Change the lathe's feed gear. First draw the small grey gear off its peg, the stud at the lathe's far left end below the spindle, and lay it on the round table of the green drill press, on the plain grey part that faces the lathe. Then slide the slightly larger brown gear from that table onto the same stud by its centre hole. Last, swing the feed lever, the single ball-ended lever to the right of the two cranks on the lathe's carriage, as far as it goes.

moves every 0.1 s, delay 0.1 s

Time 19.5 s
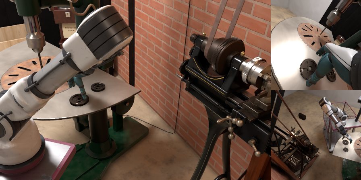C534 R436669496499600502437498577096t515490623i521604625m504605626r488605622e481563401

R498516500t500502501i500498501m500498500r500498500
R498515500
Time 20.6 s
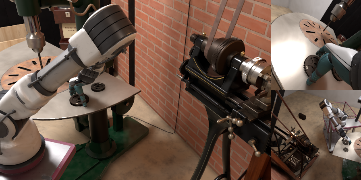C534 R436679496499600502437498577094t515493624i521601626m504602626r488602622e483565410

Rt500502500i500497500m500495500r500496500
Rt500499500i500496500r500495500
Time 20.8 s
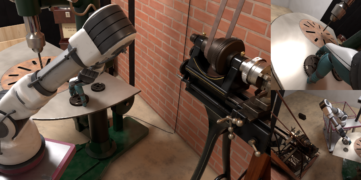C534 R436679496499600502437498577088t515496624i521598626m504599626r488599622e483564410

Ri500497500m500495500
Ri500497500m500495500r500495500
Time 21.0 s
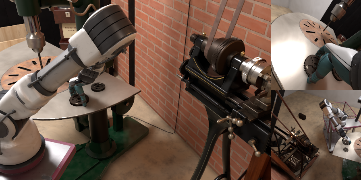C534 R436679496499600502437498577085t515496624i521596626m504596625r488596622e483565410

Ri500497500m499495500r500495500
Ri500497500m499500500r500495500
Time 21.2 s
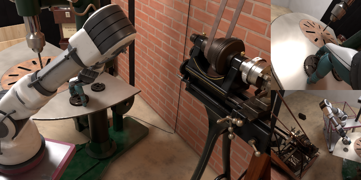C534 R436679496499600502437498577084t515495624i521594626m504593625r488593622e483565410

Ri500497500r500495500
Rt500503501i500501500m500499500r500498500
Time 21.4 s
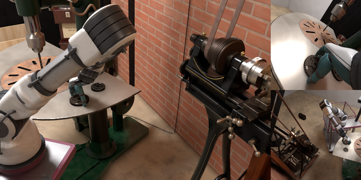C534 R436679496499600502437498577083t515494624i521592626m504592625r488590622e483565410

Rt500515502i500495501m500496500r500499500
Rt500528501i500488500m500492499
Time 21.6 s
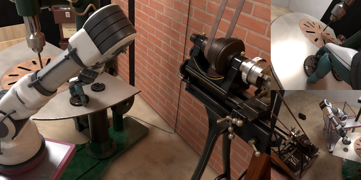C534 R436679496499600502437498577083t515494624i521592626m504593625r488588622e483565410

Rt501535500i500481500m500490499
Rm501489499
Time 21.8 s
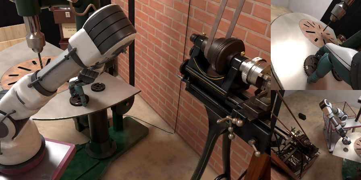C534 R436679496499600502437498577080t515498625i521592626m504592625r488588622e483564409

Ri499481500r500499500
Rt501532499
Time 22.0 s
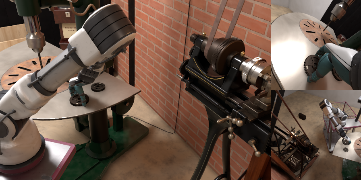C534 R436679496499600501437499577079t515498625i521592626m504592625r488588622e482564410

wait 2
R499491500
R500483500500500500500
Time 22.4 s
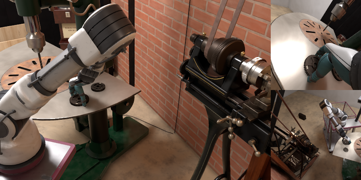C534 R436679496499600501437499577078t515499625i521592626m504592625r488588622e482564410

R503475501499501499500
R509470503498502497500
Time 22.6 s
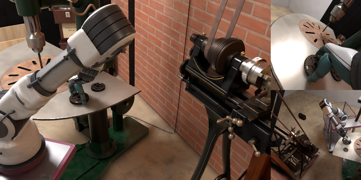C534 R436676496499600501437499577078t515499625i521592626m504592625r488588622e482564407

R522474508495504493500
R536481513492506490500
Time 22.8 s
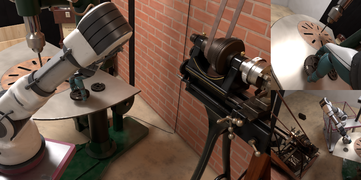C534 R438670496501600500438501578078t515499625i521592626m504592625r488588622e479561404

R543488516490507488500
R546491517489507487500
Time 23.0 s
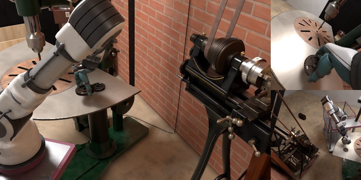C534 R445667499508600494441509580078t515499625i521592626m504592625r488588622e475556406

R546491517489507486500e481485533
R547491517489508486500
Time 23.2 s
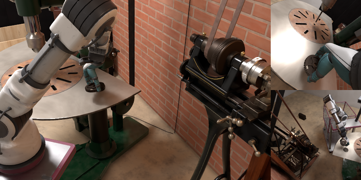C534 R456665502516598485447521582078t516499625i521592626m504592625r488588622e470552412

R545492515489508486500
R543493515490508485500
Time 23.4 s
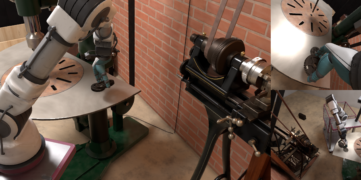C534 R466664505524594476454533583078t516499625i521592626m504592625r488588622e467550419

R541493514490507485500t501531499i499480500m500488499r500495500
R539493513490507485500
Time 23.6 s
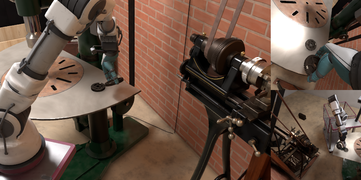C534 R476662508532589467463543582078t516499625i521592626m504593625r488588622e464548427

R537494512491508485500
R536495511491508484500r501498500e497508532
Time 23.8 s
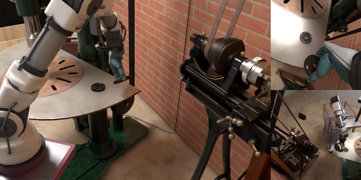C534 R485661511538583459472553580078t516499625i521592626m504592625r487587622e462548434

R534496509491507484500
R533496508491507484500
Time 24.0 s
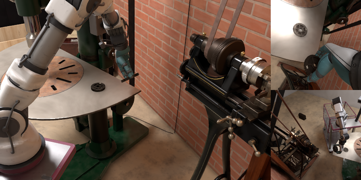C534 R493660513544575451483560578078t516499625i521592626m504592625r487586622e461550440

R530496507492507484500
R528497506492507484500
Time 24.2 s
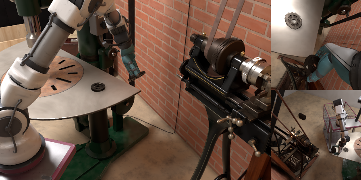C534 R501659515549567444494566575078t516499625i521592626m504592625r488587622e461552446

R527498505492507484500
R526498504492507484500
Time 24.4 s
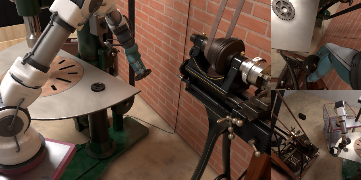C534 R509658516554556436509571570078t517499625i521592626m504592625r488587622e460556456

R525498504492507483500
R525498504492507484500t498531499r500497500
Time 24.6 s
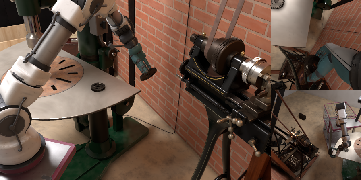C534 R513658516555548432518573566078t517499625i521592626m504592625r488587622e459558459

R525498504492507484500
R526498503492506484500e504526527
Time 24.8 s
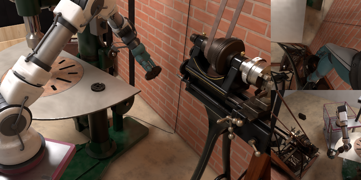C534 R519657517556537426530574560078t517499625i521592626m504592625r488587622e459561465

R526498503492506484500
R526498503492507484500
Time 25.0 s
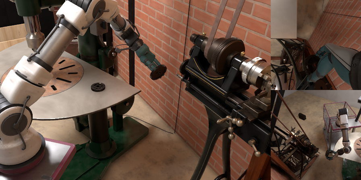C534 R526657518556524420544573553078t516499625i521592626m504592625r488587622e460569473

R524498503492506485500
R522497501493505487500
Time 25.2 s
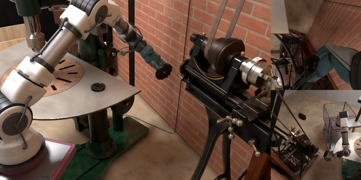C534 R530657518554516417553571547078t516499625i521592626m504592625r488587622e460573476

R521497493495504490500
R518498487497503493500
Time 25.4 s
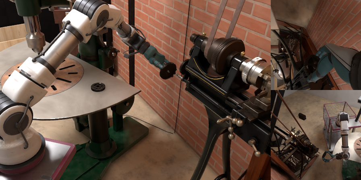C534 R535656519551506414561568542078t516499625i521592626m504592625r488587622e461578480

R513497485498501496500
R508498488499500498500
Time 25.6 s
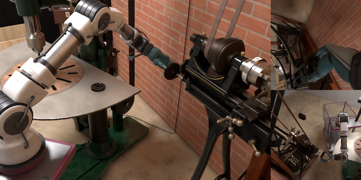C534 R540656515549501413566565538078t516499625i521592626m504592625r488587622e462580481

R503497493
hold
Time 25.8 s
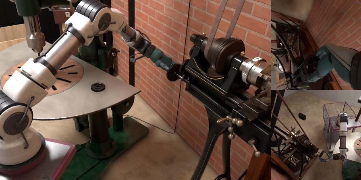C534 R542656514549500413567564538078t516499625i521592626m504592625r488587622e462580480

hold
hold
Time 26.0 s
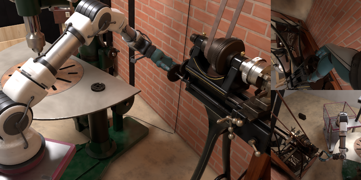C534 R542656513549500413567564538078t516499625i521592626m504592625r488587622e462580480

R499498498t497530499m501488499r501497500
R499498495500499500500
R500498494500498500500
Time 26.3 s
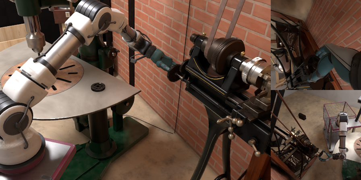C534 R542656513549500413567564538078t516499625i521592626m504592625r488587622e462580480

R501498494500498500500
R501498494e504499495
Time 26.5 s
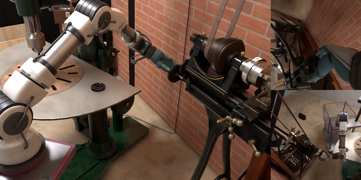C534 R542656512551500414566564539078t515499625i521592626m504592625r488587622e462579479

R502497493
R502497494
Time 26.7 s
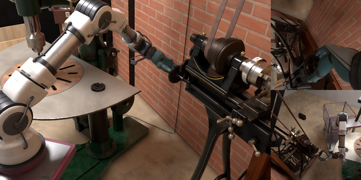C534 R543656510551500414566565539078t515499625i521592626m504592625r488587622e463578478

R501497495
R501498495
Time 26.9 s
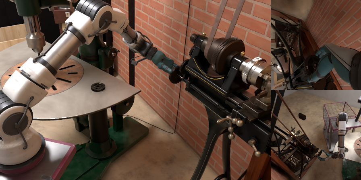C534 R544656509551500414566565539078t515499625i521592626m504592625r488587622e463578477

R502498494t500530499r500496500
R502498494
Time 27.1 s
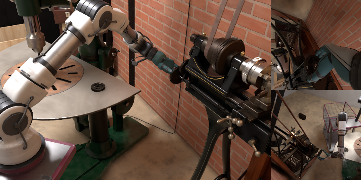C534 R544656508551500414566564539078t515499625i521592626m504592625r488587622e464577477

R502498494
R501498494
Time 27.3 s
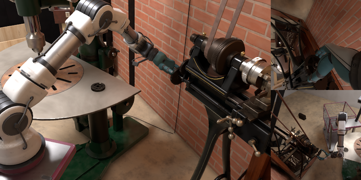C534 R545656507551500414566564539078t515499625i521592626m504592625r488587622e464577476

R501498494
R501498495
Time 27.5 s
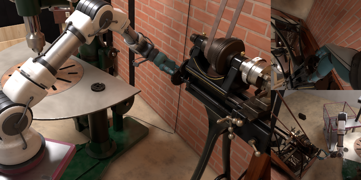C534 R545656506551500414566565539078t515499625i521592626m504592625r488587622e464577476

R501498496
hold
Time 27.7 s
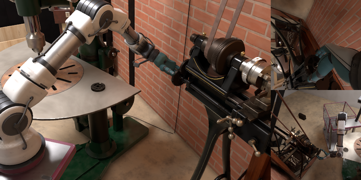C534 R546656505551500414566565539078t515499625i521592626m504592625r488587622e464576475

R499498499
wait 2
Rt500520501i499487500m500492500r501498500
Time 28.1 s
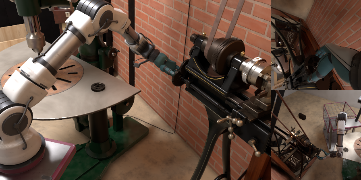C534 R546657505551500414566564539078t515499625i521592626m504592625r488587622e464576475

Rt500505500i500497500m500498500r500499500
Rt500498500i500502500m500502500r500502500
Rt500497500i500504500m500504500r500504500
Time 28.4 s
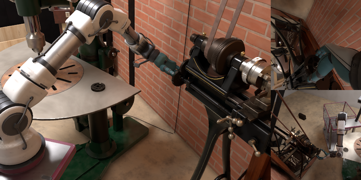C534 R546656505551500414566564539080t516498625i521593626m504593625r488587622e464576475

Rt499494500i500506501m500509500r500510500
Rt500492499i500509500m500511500r500513500
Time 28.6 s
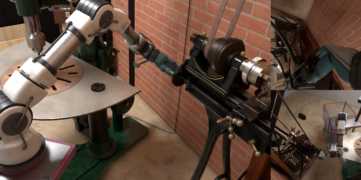C534 R546656505551500414566564539085t515496625i521596626m504596625r488590622e464576475

Rt500495499m500508500
Rm500503500r500508500
